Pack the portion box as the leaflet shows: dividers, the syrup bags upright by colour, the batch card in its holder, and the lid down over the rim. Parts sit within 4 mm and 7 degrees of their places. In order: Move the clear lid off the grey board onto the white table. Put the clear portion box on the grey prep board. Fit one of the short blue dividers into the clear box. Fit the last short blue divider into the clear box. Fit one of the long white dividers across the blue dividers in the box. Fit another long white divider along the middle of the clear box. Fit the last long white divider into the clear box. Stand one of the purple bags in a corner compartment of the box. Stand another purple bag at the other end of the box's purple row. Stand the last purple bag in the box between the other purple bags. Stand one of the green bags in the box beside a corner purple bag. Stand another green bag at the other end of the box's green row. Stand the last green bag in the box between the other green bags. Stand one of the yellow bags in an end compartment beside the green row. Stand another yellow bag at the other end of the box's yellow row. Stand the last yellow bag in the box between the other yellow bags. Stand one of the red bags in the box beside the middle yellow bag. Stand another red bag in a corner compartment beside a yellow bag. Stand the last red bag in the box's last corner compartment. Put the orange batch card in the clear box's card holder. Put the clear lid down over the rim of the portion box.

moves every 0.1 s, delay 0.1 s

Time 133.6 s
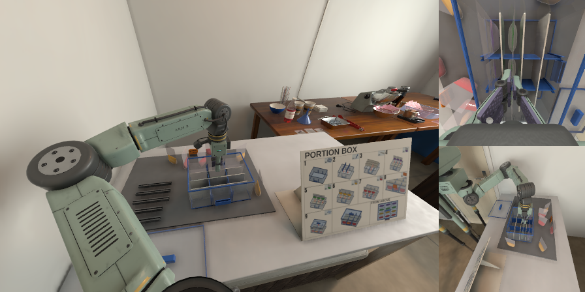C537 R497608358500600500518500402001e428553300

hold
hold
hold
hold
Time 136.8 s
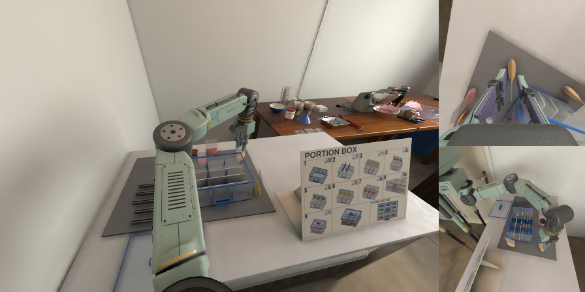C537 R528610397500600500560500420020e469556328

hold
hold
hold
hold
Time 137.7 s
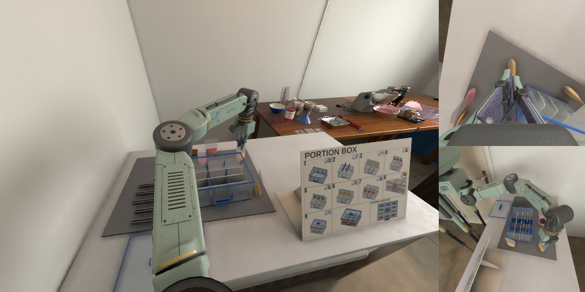C537 R528610397500600500560500420002e469556328

R500466500500504500500e508484497
R500455500500507500500e510482496
R500447497500509500500e513479496
R499445492500511501500e511477493
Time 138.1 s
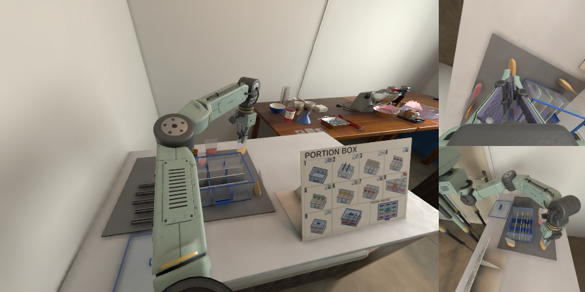C537 R527597397500600500555500417002e472550327

R496452479500512501500e496477489
R494460465500512500500e479477483
R490476452499512500500e463482479
R489490445499511500500e456494480
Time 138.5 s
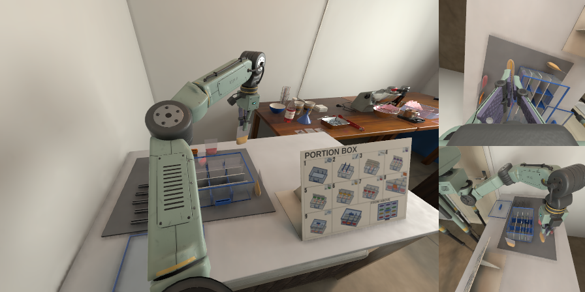C537 R526577389500600501541501409002e470540322

R489499444499510500500e456505483
R488501443499509500500e460505482
R489503446498509500500e465503481
R490505451498508500500e471503482
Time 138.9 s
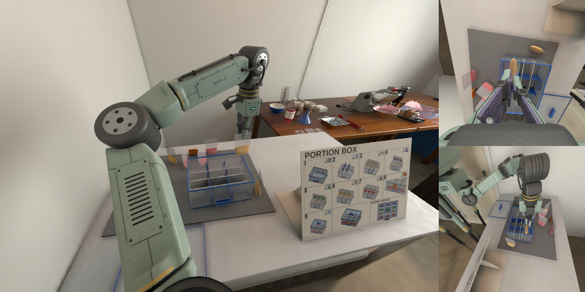C537 R521574366500600501526501404002e452539313

R494511468498505500500e481505489
R497516484e489507496
R499512495
R500505499
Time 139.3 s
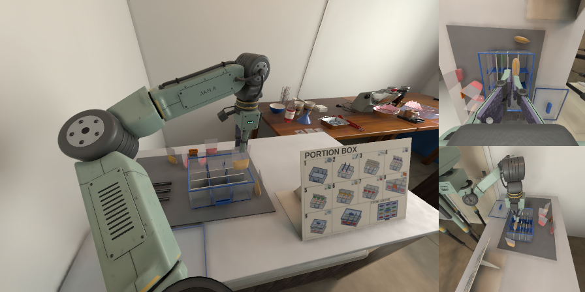C537 R519578351500600501519501402002e443541308

hold
hold
hold
hold
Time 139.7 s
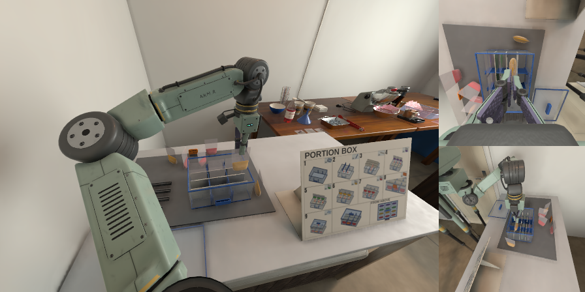C537 R519579351500600500519500402002e443541308

R500500500500501500500
hold
R500501500
R499508500500500501500
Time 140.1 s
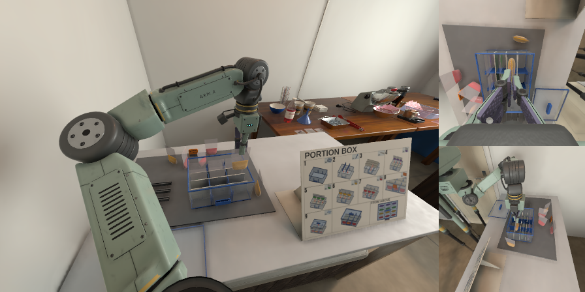C537 R519580351500600500518500402002e443541308

R499517500500500502500
R499530500e496510503
R500540500e494515504
R500543500e493518504
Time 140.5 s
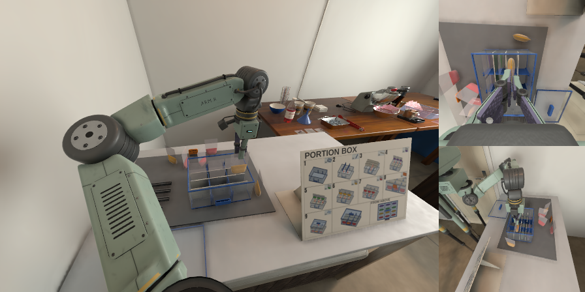C537 R518587351498600500518500402002e442544309

R500543500500500500500e494519504
R500533500e496514503
R500523499
R500516499
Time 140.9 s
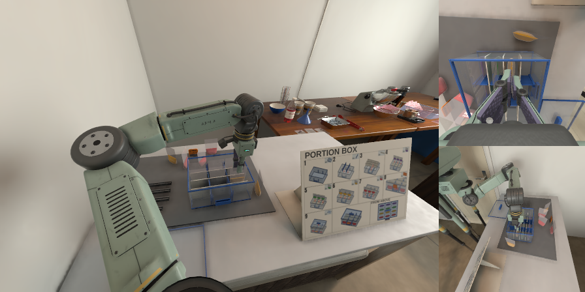C537 R518604351498600499518500402002e439551311

R499512500
hold
R500501500500500500503
hold
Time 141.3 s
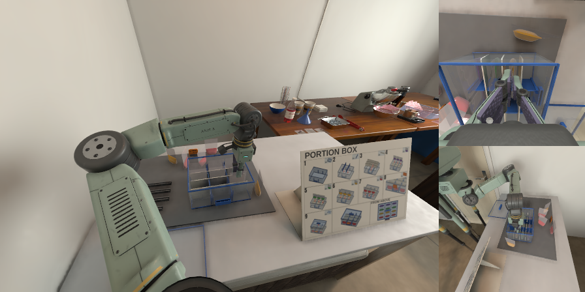C537 R518609351498600500518500402002e439554311

hold
hold
R500491500
R500480500
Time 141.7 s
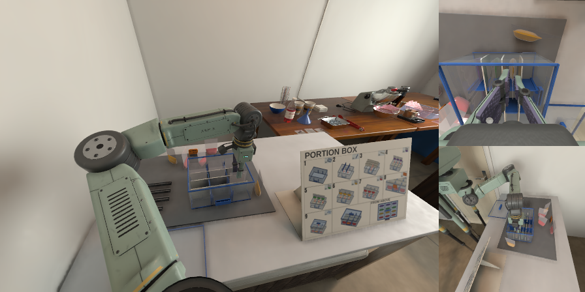C537 R518609351498600500518500402008e439554311

R498467501500501500500e503484495
R493460504500502500512e502482493
R477470512500506500500e493493491
R462488520499510500500e484507490
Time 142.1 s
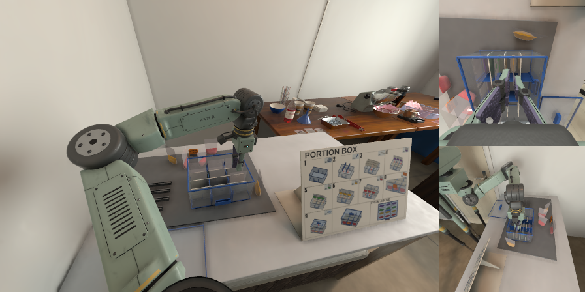C537 R517596352498600500517500401009e439548309

R453499525499513500500e481513489
R452501525500513500500e482513489
R452500525500513500500e484511489
R451500525500513500500e487510491
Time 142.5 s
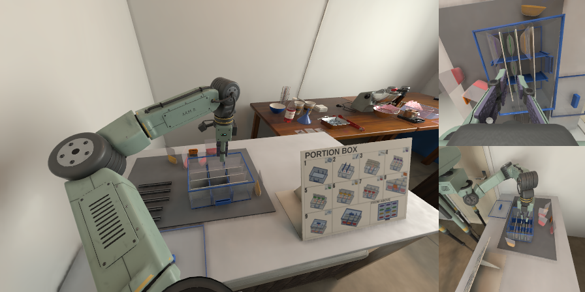C537 R499593361499600499500499400020e432552305

R453501525500513500500e489509492
R453501525500513500500e492500491
R452500525500513500500e495493491
R453499524501513500500e497496495
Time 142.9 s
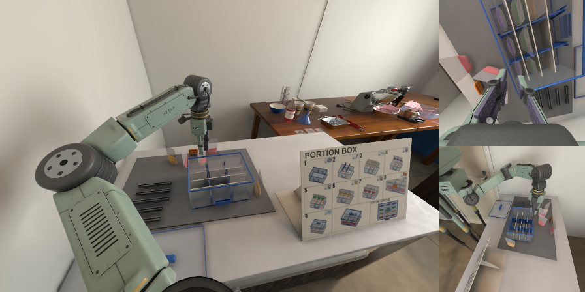C537 R479593372500600499481499402020e428555301

R454500525501513500500e499502499
R452501525501513501500e501505504
R452501525501513501500e503505506
R453501525501513500500e506504509
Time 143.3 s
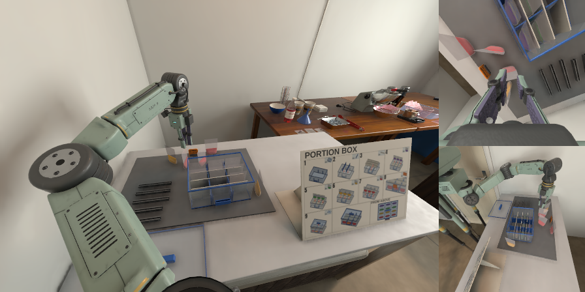C537 R459593382500600499462499407020e427555301

R456504525501512500500e509503512
R461508521501511501500
R476514513501507501500
R491518506
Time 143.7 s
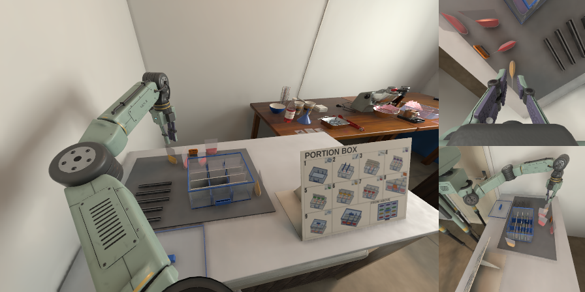C537 R440595392501600499446500416020e431557305

R500513502
hold
hold
hold
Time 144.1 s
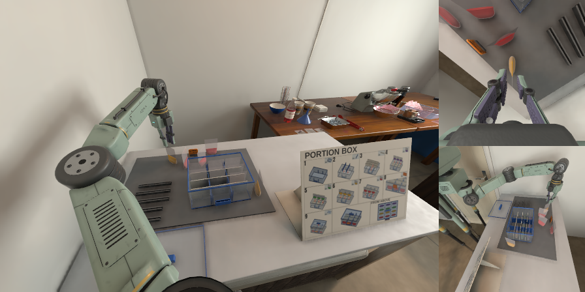C537 R438600393500600500445500417020e430560306

R500510500
R500520500
R500525499
R500523499
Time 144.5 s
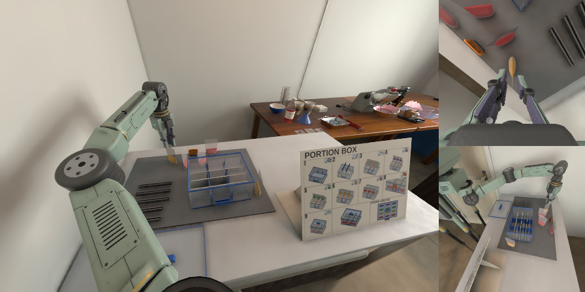C537 R438604393500600500445500417020e429562305

R500514499e496505496
R500505500
R500500500
R500500500500500500486
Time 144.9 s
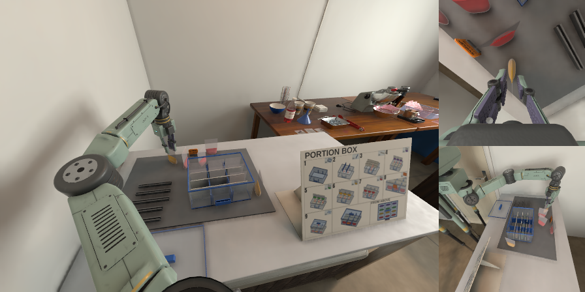C537 R438610393500600500445500417020e427565304

hold
hold
hold
hold
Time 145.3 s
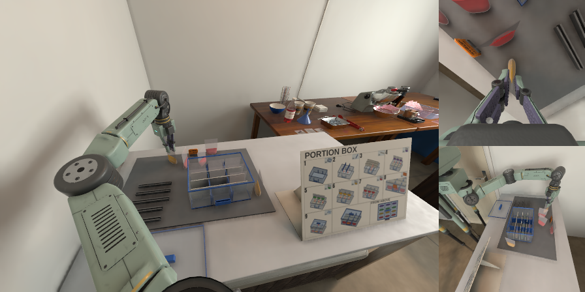C537 R438610393500600500445500417006e427565304

hold
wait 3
R500499500
R500492500500499500500
R500482500500498500500
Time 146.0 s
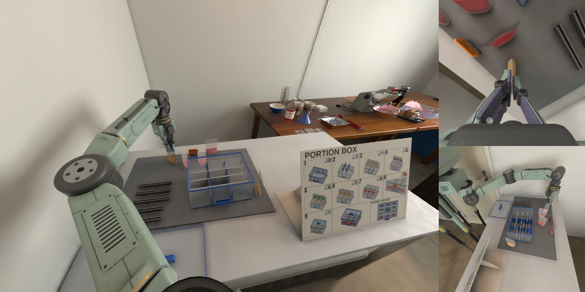C537 R438610393500600500445500417002e427565304

R500468500500494500500
R501456500500490500500e511477503
R504448496500487500500e512471502
R508448490500485500500e509473498
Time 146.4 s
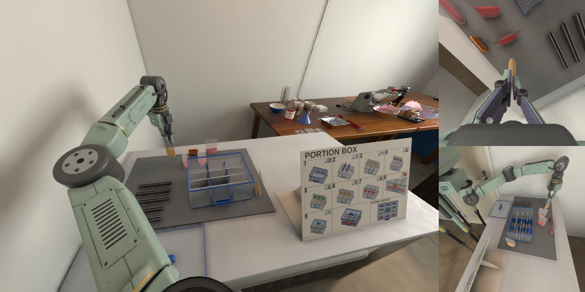C537 R438595393500600500454500411002e430559305

R518459479500484500500e498479488
R528473468500483500500e488482479
R534486459499484500500
R536495456499485500500
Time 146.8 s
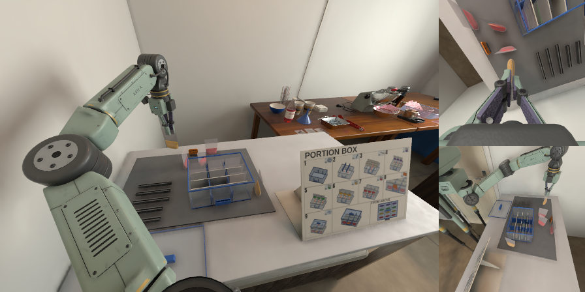C537 R447579382500600501477501403002e430549300

R537501456499486500500e484495474
R538501456499486499500e487493475
R538500456499487499500e490492478
R538500457499487499500e492491480
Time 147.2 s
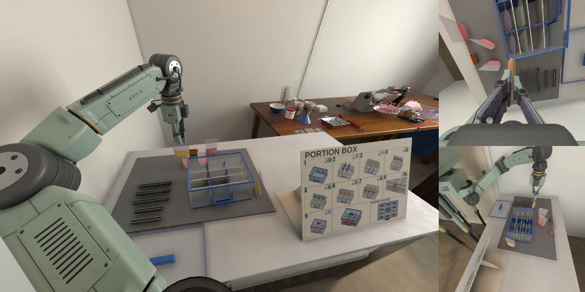C537 R462579364499600501497501400002e422546289

R536501458499487499500e495491483
R533501462499488499500e497491485
R524502472499491499500e498493489
R516503481499494499500e499496493
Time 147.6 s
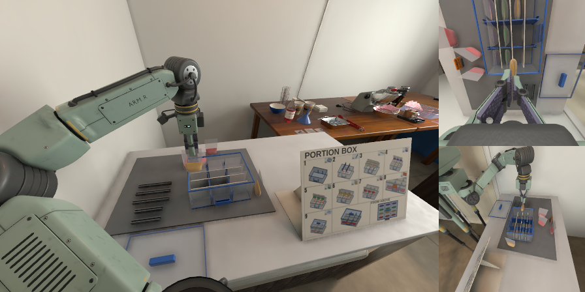C537 R477579347499600501515501401002e420542282

R507503492e499500498
R502502498e499501499
hold
hold
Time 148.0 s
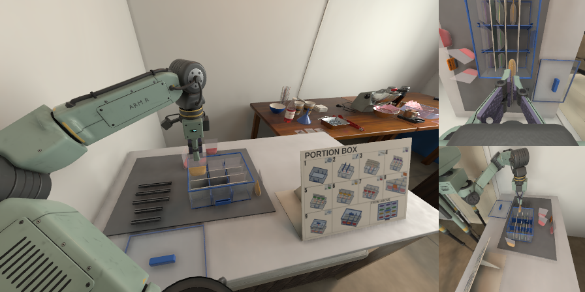C537 R480580344499600500518500402002e420541280

hold
hold
hold
hold
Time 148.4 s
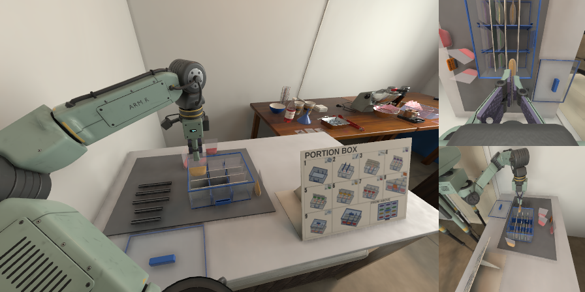C537 R480580344500600500518500402002e420541280

hold
hold
R500507500500500499500
R500517500500500498500
